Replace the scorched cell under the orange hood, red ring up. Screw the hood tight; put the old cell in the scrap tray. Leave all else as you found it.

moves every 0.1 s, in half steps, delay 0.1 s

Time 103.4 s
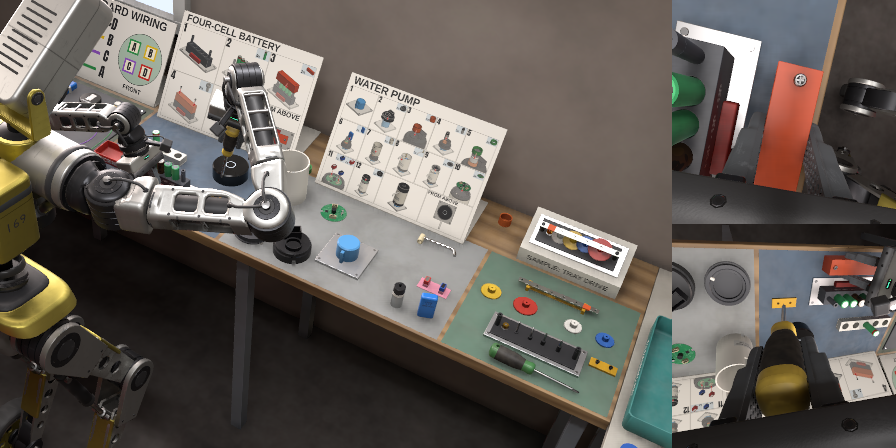C542 R473778611486594531404480518029e497758531 L426846638530594484453500412031e341809663

L500500500500500500515
hold
hold
hold
L500480500
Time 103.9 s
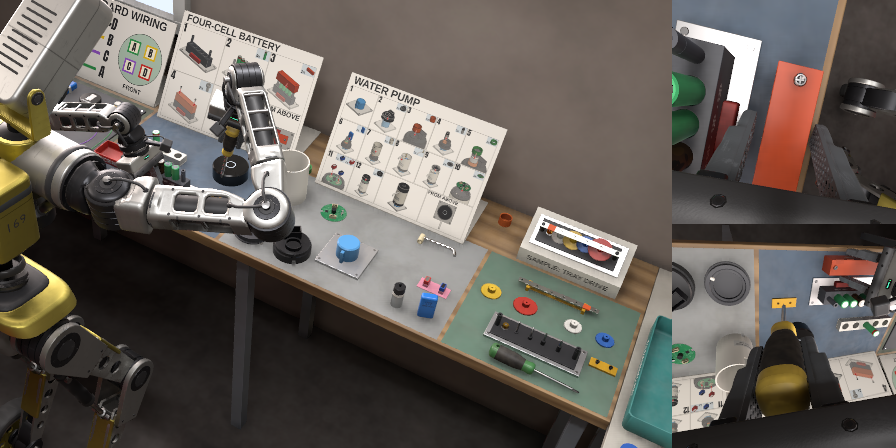C542 R473778611486594531404480518029e497758531 L426846638530594484453500412046e341809663

L500442500
L502416501
L503412505e524468515
L505422522500500500497e520470514
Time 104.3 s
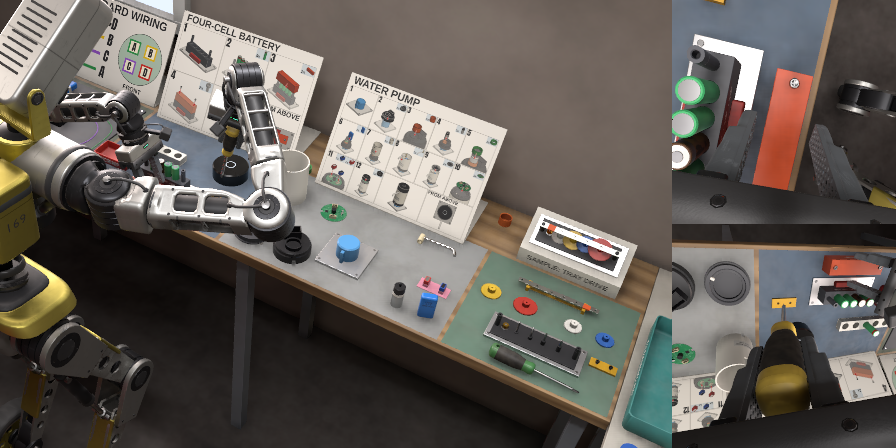C542 R473778611486594531404480518029e497758531 L426835638530594484453500412046e343805665

L508440546500500500507
L511454567500500500497
L512462578
L511472564
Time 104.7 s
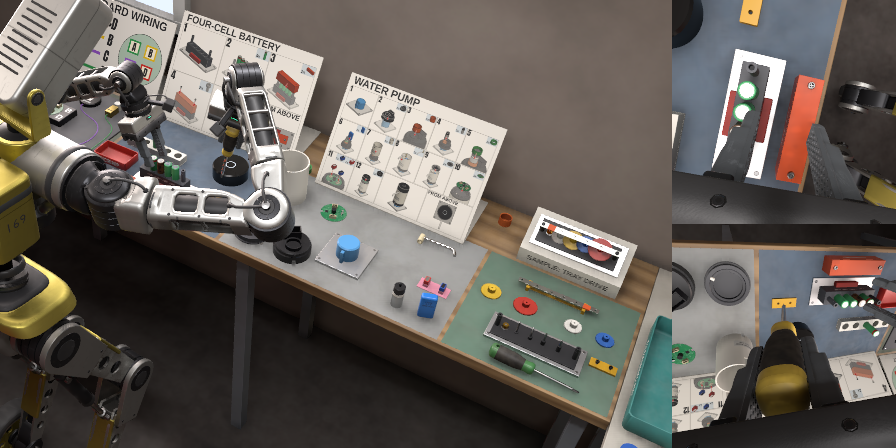C542 R473778611486594531404480518029e497758531 L428821647530594484453500412040e346798669

L505488531
hold
hold
L500500500
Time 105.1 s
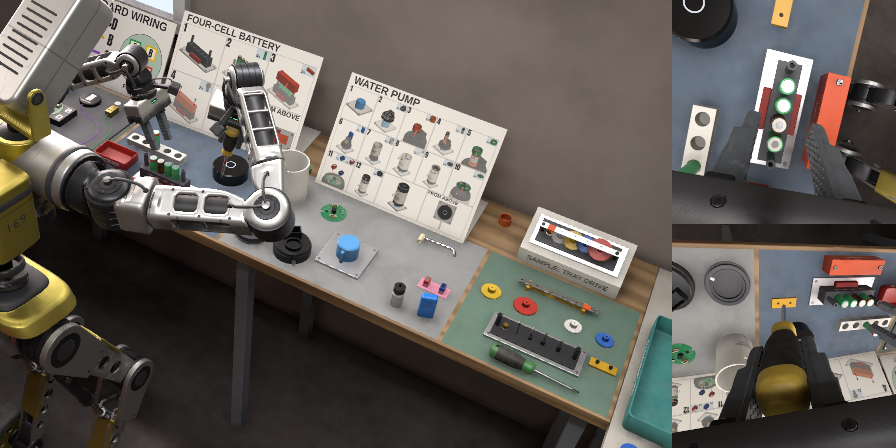C542 R473778611486594531404480518029e497758531 L429817655530594484453500412040e347794670

hold
hold
L497542500500500500492
L496582502
L496588502
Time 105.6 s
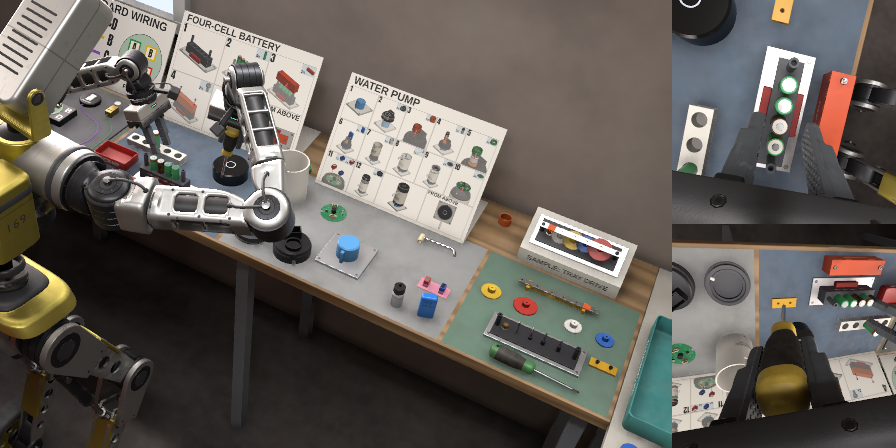C542 R473778611486594531404479518029e497758531 L429823655530594484453500412032e346796670

L499566502
L497538500
hold
hold
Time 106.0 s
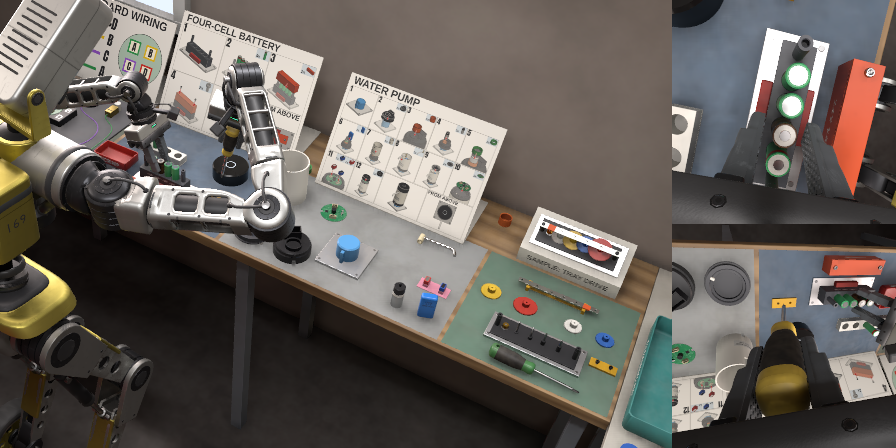C542 R473778611486594531404480518029e497758531 L428835656530594484453500412032e342802667

hold
hold
L500500500500500500468
hold
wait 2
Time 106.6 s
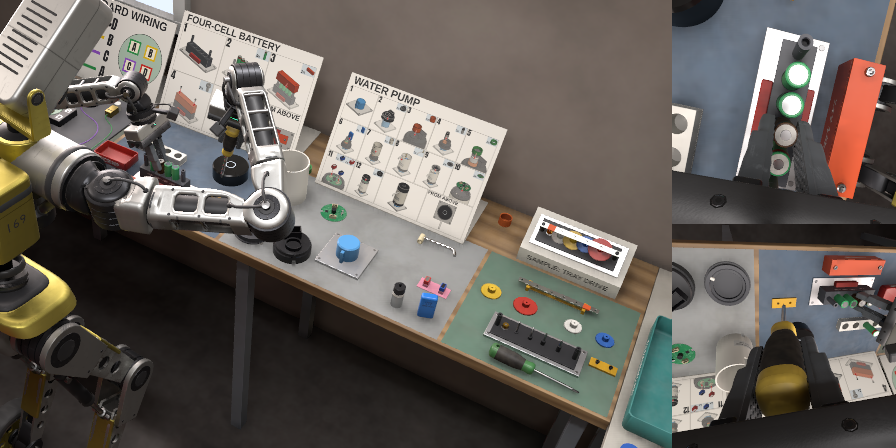C542 R473778611486594531404480518029e497758531 L428835656530594484453500412017e342802667

L500494500
L500464500
L501430498
L501414498
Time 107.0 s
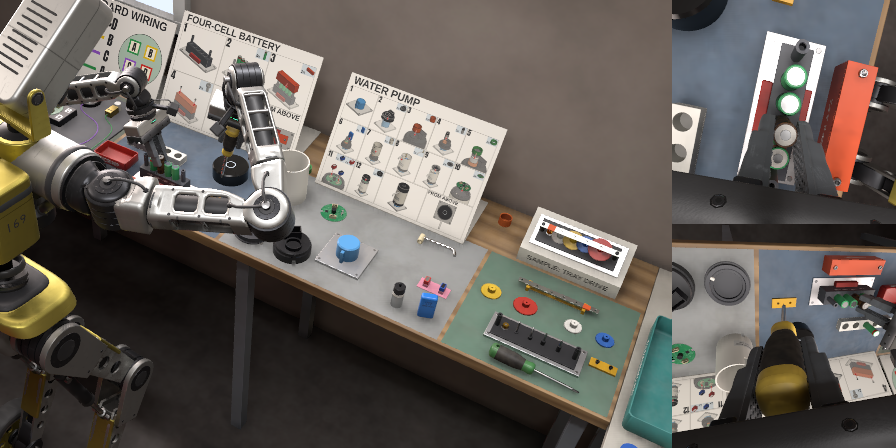C542 R473778611486594531404480518029e497758531 L428830656530594484453500412017e342801668

L496418502
L476436506497500495500e487484510
L453456510493500489500
L429476513490500484500
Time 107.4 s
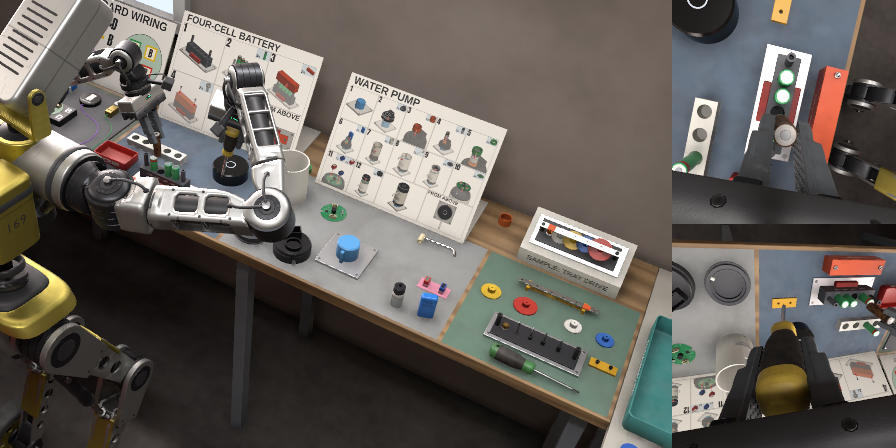C542 R473778611486594531404479518029e497758531 L425814656533593483453500412017e343794671

L413490516488500480500
L406496518487498478500
L405496520488498480500
L406496518488500480500
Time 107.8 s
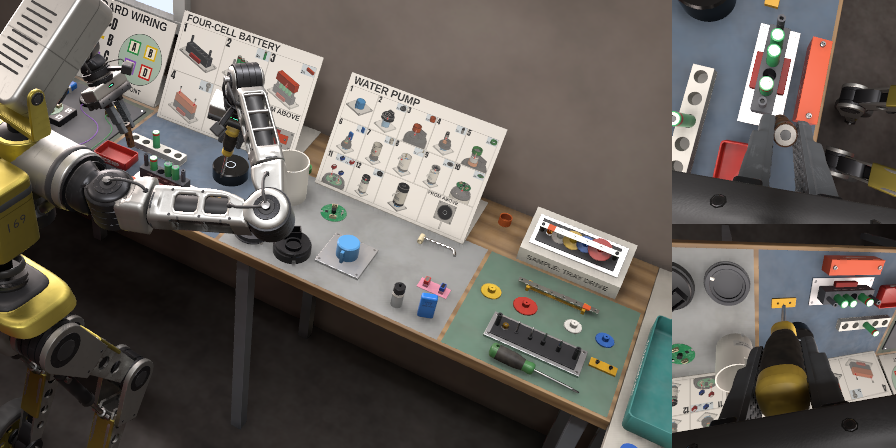C542 R473778611486594531404479518029e497758531 L406812660547585476454500411017e320797670

L406494518487500478500
L404494518487500478500
L411496516488500480500
L447496510495500488500
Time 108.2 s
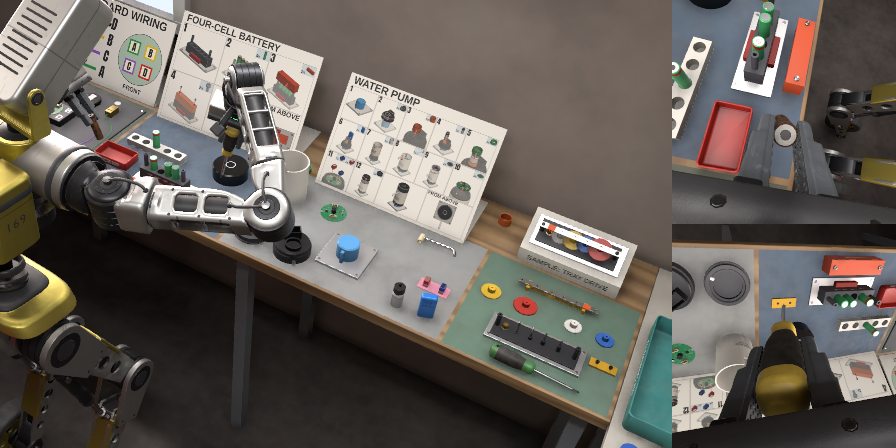C542 R473778611486594531404479518029e497758531 L385810664560573469455500411017e290793659

L483498504
hold
hold
L526518535
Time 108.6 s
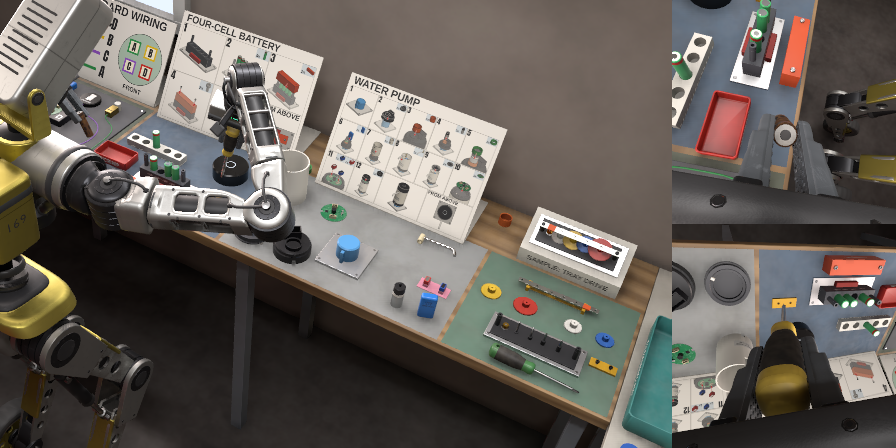C542 R473778611486594531404479518029e497758531 L381810664563571468455500411017e281788654

L551538567
L561552567
L557560550500498500500
L549574523
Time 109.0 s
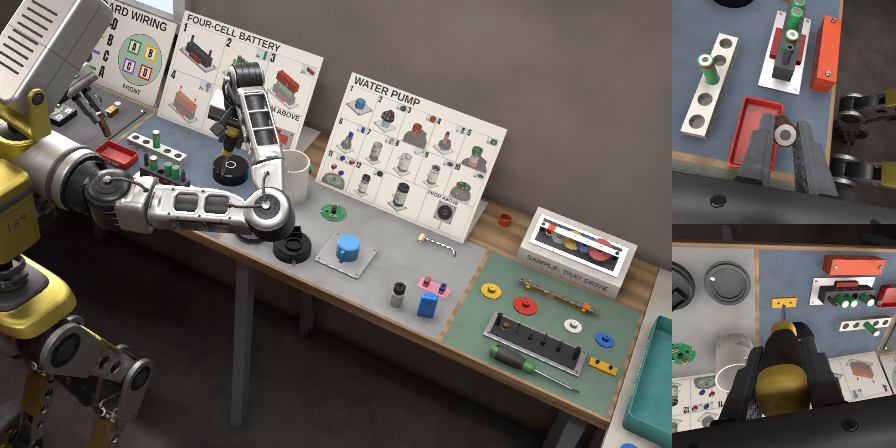C542 R473778611486594531404480518029e497758531 L391818676563571467454500411017e294797660

L543584499
L533576489
L523558488
L512532492
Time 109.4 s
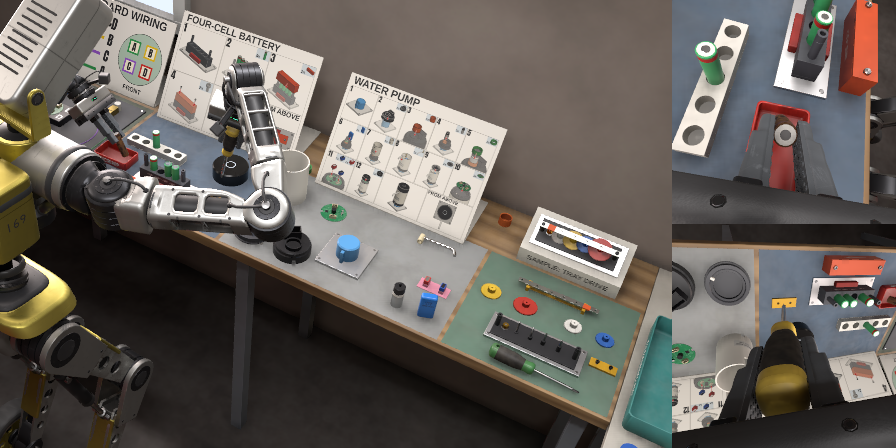C542 R473778611486594531404480518029e497758531 L399835677563571468455500411017e302806659

hold
hold
hold
L492504504505500507509
L482508509508500515500
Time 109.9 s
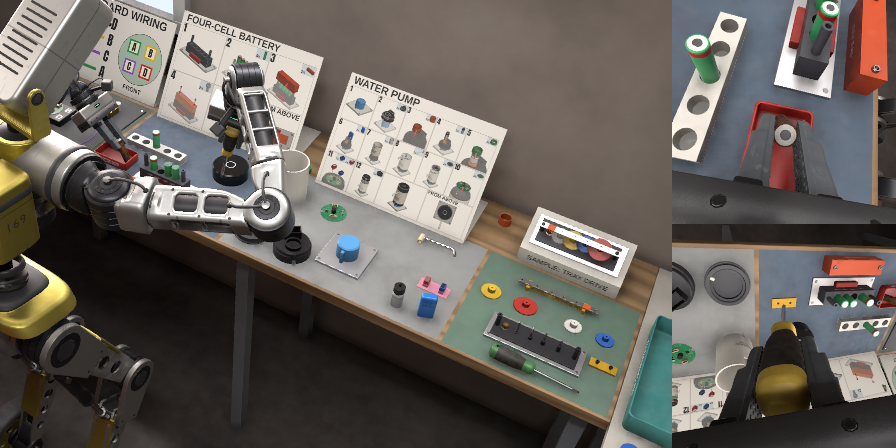C542 R473778611486594531404480518029e497758531 L400837676563571468455500411017e303807658

L481512510509500518500
L481512510509500518509
L482514509509500518500
L484514510509500518500
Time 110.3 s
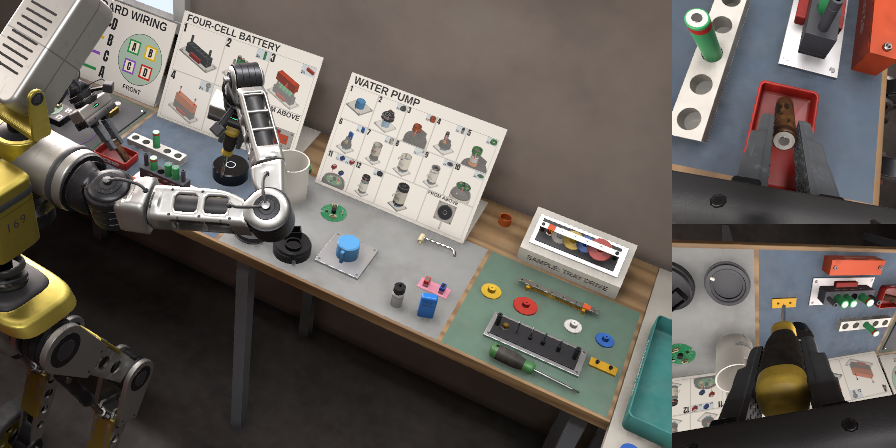C542 R473778611486594531404480518029e497758531 L396839678554579473455500411018e303805660

L485516508509500518500
L486518507509500518500
L488518505509500518500
L488520505510500516500
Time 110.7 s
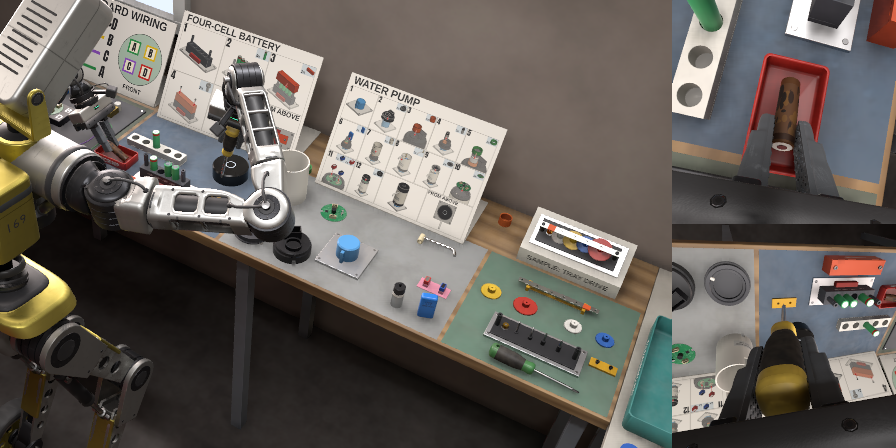C542 R473778611486594531404480518029e497758531 L393843680543587478455500411018e304803662

L491520505510500516500
L493520505508500515500
L496512502505500509500
L497504500502500504500
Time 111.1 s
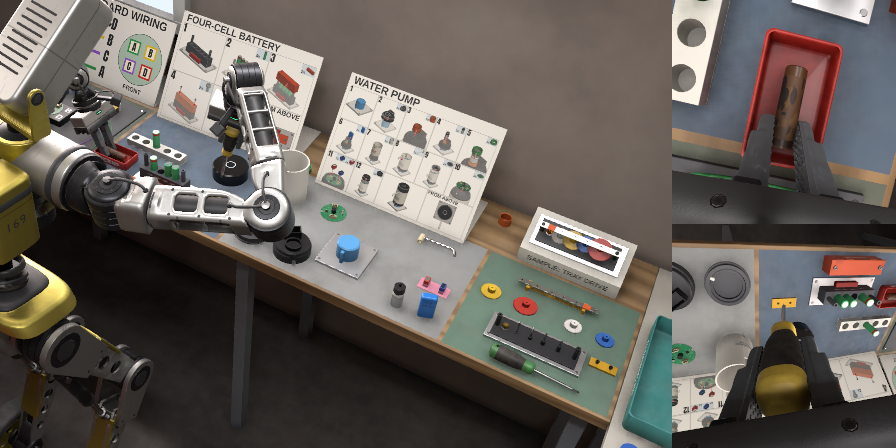C542 R473778611486594531404480518029e497758531 L391847681532593484455500411018e306803663

hold
hold
L500502500500500500515
L500500500500500500508
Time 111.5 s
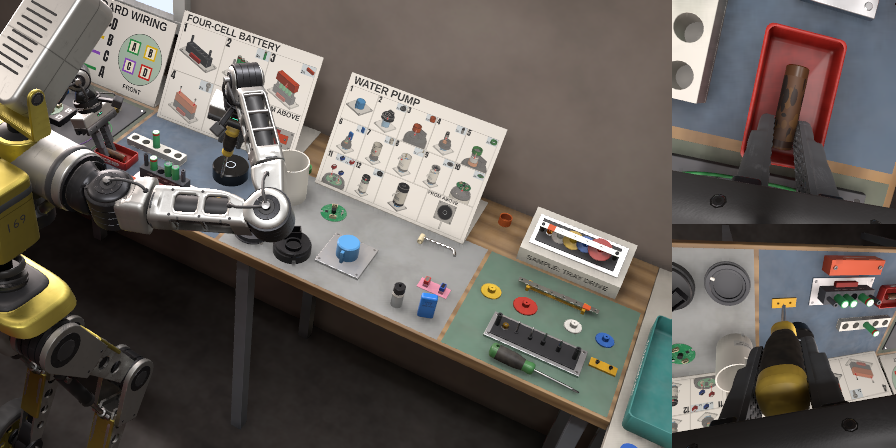C542 R473778611486594531404480518029e497758531 L390848681531594485455500411018e307803663

hold
L502500501
L500486500
L500458500
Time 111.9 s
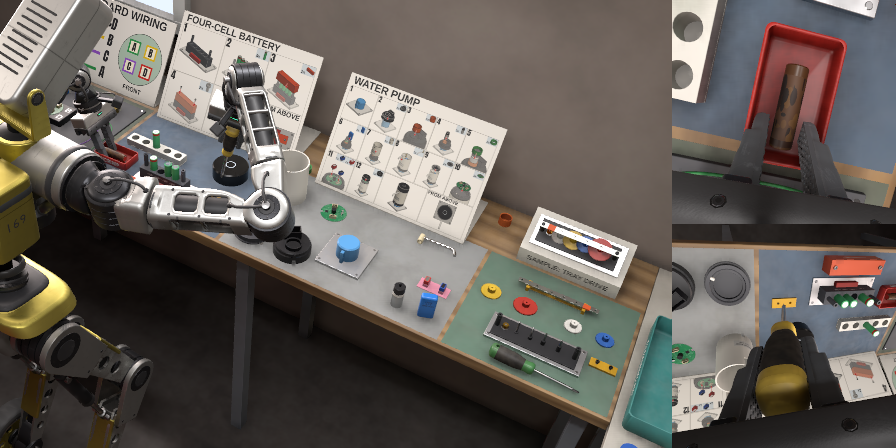C542 R473778611486594531404480518029e497758531 L390848681530594485455500411026e307803663

L500434500
L500422500
L504420501
L516426503
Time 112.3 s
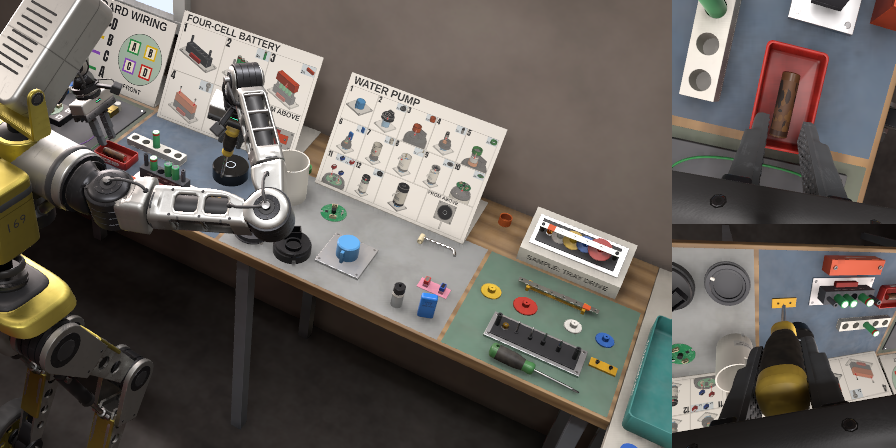C542 R473778611486594531404480518029e497758531 L390835681531594485455501411026e307799666

L535440506499502502505
L555460512
R500500500 L572478516500502500504
L584490518
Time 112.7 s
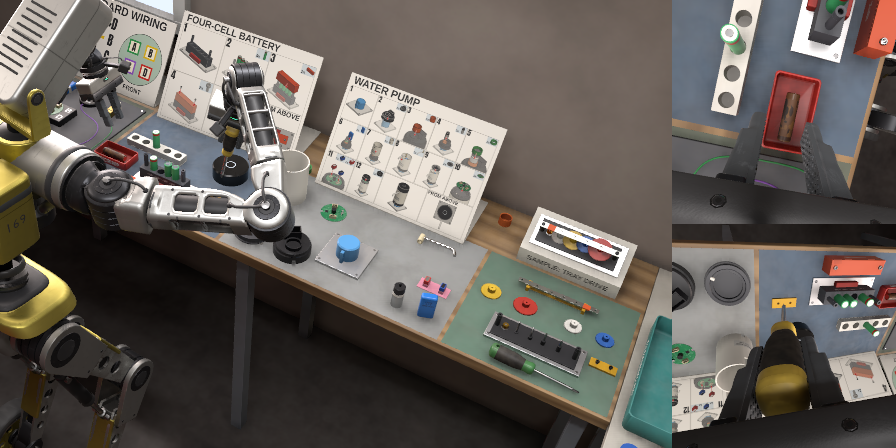C542 R473778611486594531404480518029e497758531 L398822682530594484454500411031e317795670

L588494519500502500505
L590496521
L570496517
L532498509501500498500
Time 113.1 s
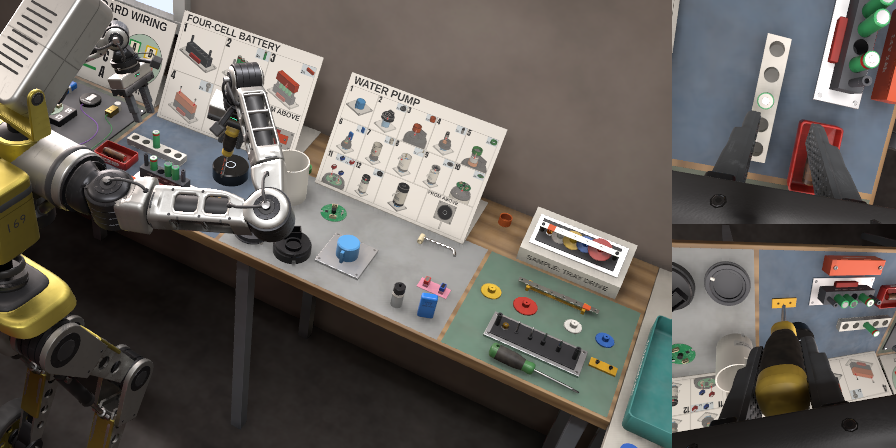C542 R473778611486594531404480518029e497758531 L416820687529594483453499412040e336792673

hold
hold
hold
L502542501501500498492e496524492
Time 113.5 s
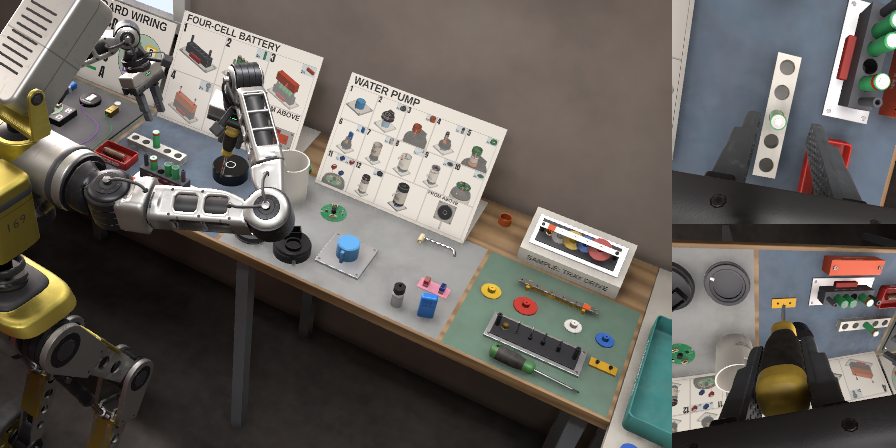C542 R473778611486594531404480518029e497758531 L420820688530594484453500412040e340791673

L500580503e494540485
L499584502
L499566502500500500500
L499538502
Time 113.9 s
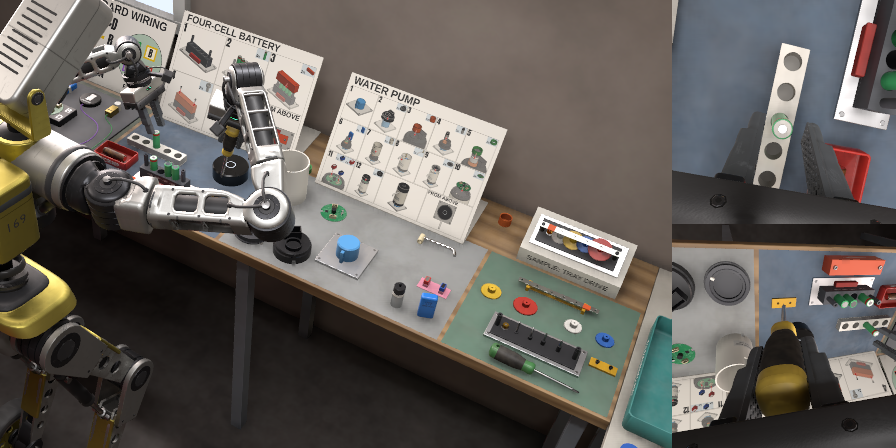C542 R473778611486594531404480518029e497758531 L421833688530594484453500412032e339798670

L500512500
hold
hold
L500500500500500500468
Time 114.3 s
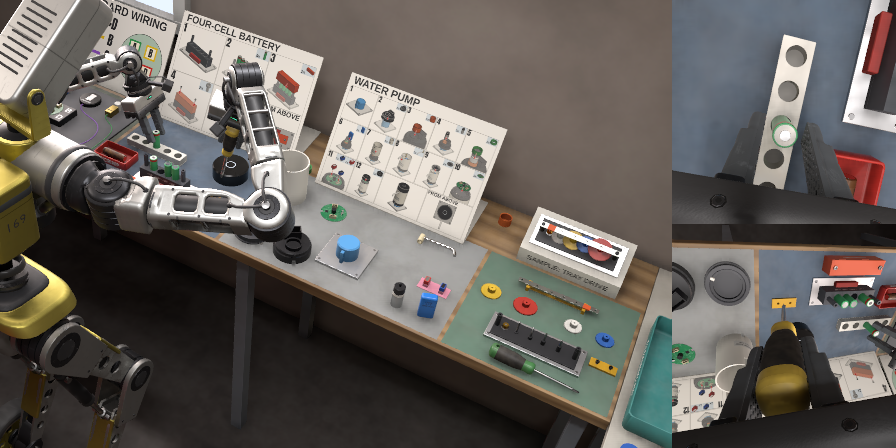C542 R473778611486594531404480518029e497758531 L421838688530594484453500412032e339799669

hold
hold
hold
L500494500
L500468500
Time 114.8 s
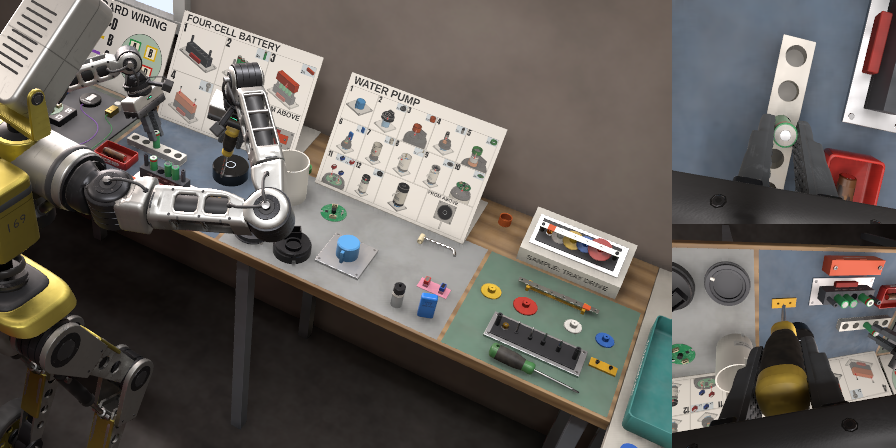C542 R473778611486594531404480518029e497758531 L421838688530594484453500412017e339799669

L500440497
L503426484
L506426471
L510430457
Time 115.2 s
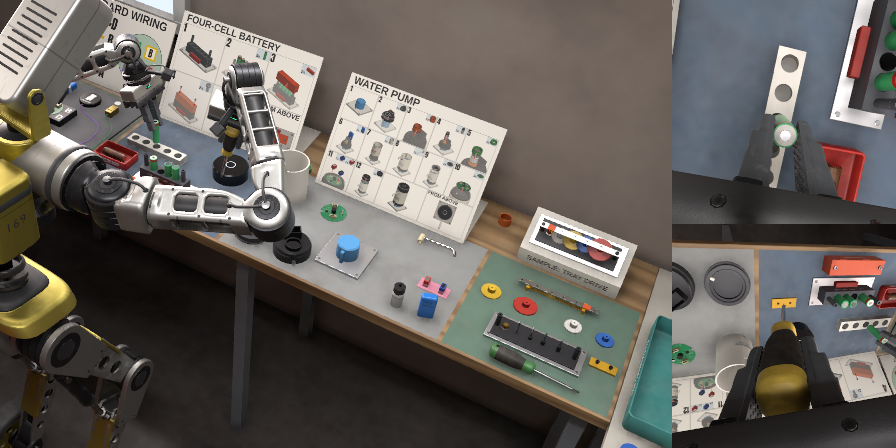C542 R473778611486594531404480518029e497758531 L421827687530594484453500412017e339795671

L514438443
L515456432
L518474423
L520490415
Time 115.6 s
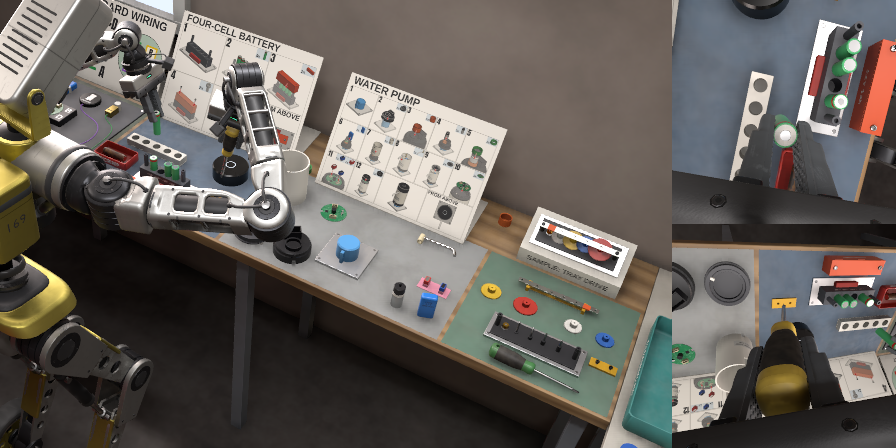C542 R473778611486594531404480518029e497758531 L424814675530594485453501412017e342792672

L520502415
L516520435e509506495
L511540459
L503558481
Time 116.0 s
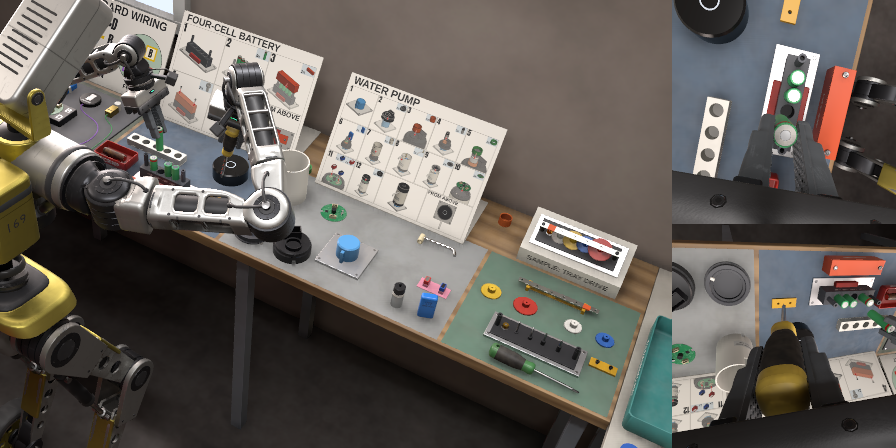C542 R473778611486594531404479518029e497758531 L428814658530594484453500412017e346794671

L501564493
L500542500
hold
L499500502
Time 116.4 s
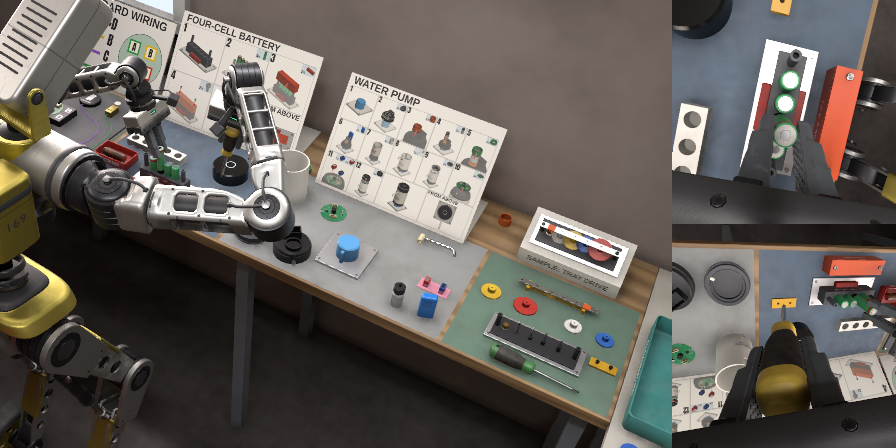C542 R473778611486594531404480518029e497758531 L428826655530594484453500412017e344798669

hold
L499502502500500500506
L500514503
L500526503
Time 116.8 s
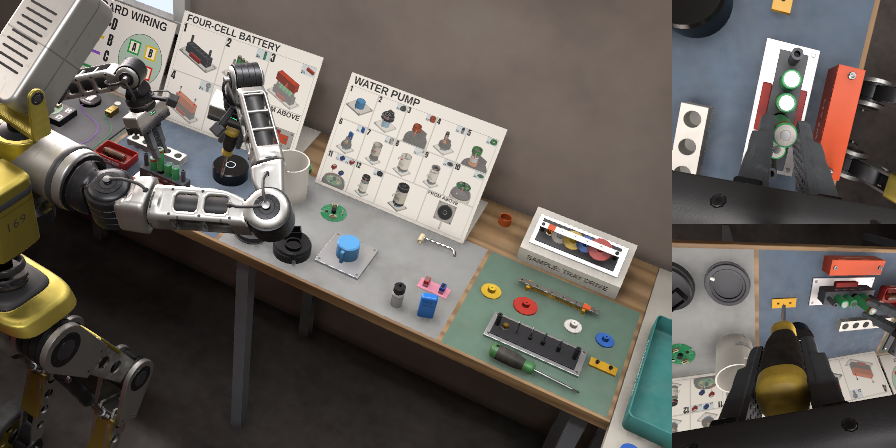C542 R473778611486594531404480518029e497758531 L428826656530594484453500412017e344799669

L500534500
L500536500
L500530500
L500520500
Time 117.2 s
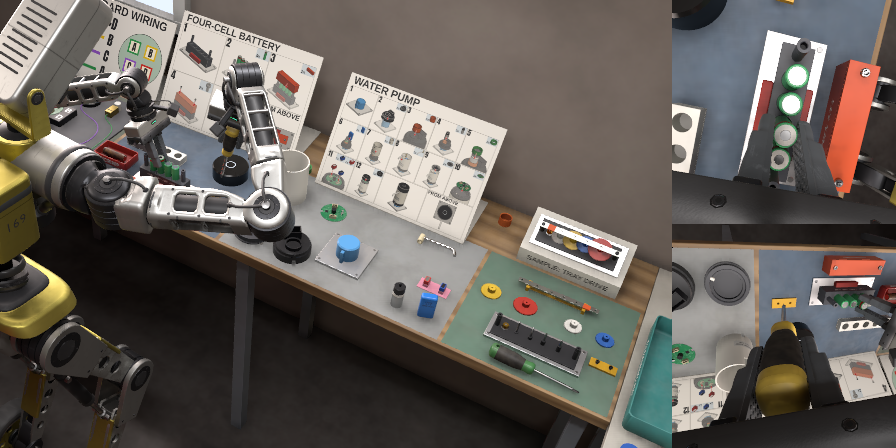C542 R473778611486594531404480518029e497758531 L428834656530594484453500412017e343801668

L500510500
hold
hold
L500502500500500500514
L500502500500500500513
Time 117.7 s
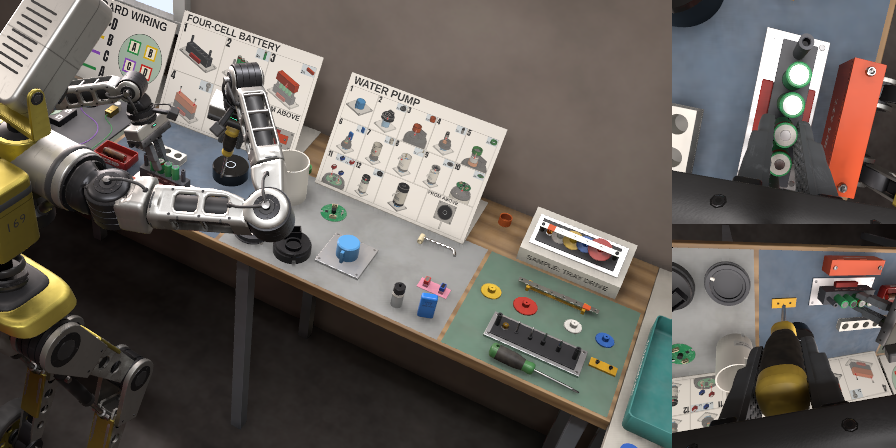C542 R473778611486594531404480518029e497758531 L428835656530594484453500412017e342802667

hold
hold
L500476500
L500436497
